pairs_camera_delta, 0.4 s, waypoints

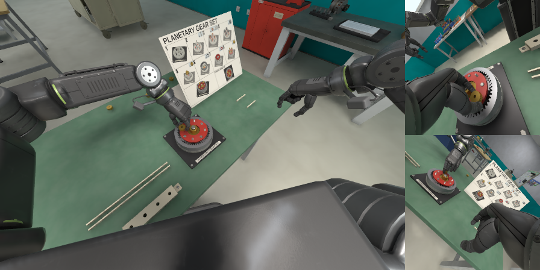R 267 -80 418, 0 54 84, -74 -57 36, 25, tips 12 13 105, 12 66 106, 5 36 62, -9 33 55, -18 33 50. L -75 -30 504, -1 54 84, -92 -33 21, 13, tips 12 -20 105, 13 -56 105, 5 -37 53, -8 -36 47, -19 -35 43. Base. Head -13 57. Camera 489, 0 -54 -84

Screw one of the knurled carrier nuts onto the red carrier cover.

R: position x=-1 y=+0 z=+0 rotation rx=+0.0 ry=+0.1 rz=+0.0 grip=+1 thumb thumb_x=+0 thumb_y=+0 thumb_z=+0 index index_x=+0 index_y=+0 index_z=+0 middle middle_x=+0 middle_y=+1 middle_z=+0 ring ring_x=+0 ring_y=+0 ring_z=+0 little little_x=+0 little_y=+0 little_z=+0 | L: position x=+0 y=-1 z=+0 rotation rx=+0.2 ry=-26.9 rz=-41.4 grip=+3 thumb thumb_x=+1 thumb_y=+1 thumb_z=+0 index index_x=+0 index_y=-3 index_z=+0 middle middle_x=+0 middle_y=+0 middle_z=+0 ring ring_x=+0 ring_y=+1 ring_z=+0 little little_x=+0 little_y=+0 little_z=+0 | base forward=+0 left=+0 turn_left=+0.0 | head pan=+0.2 tilt=+0.0
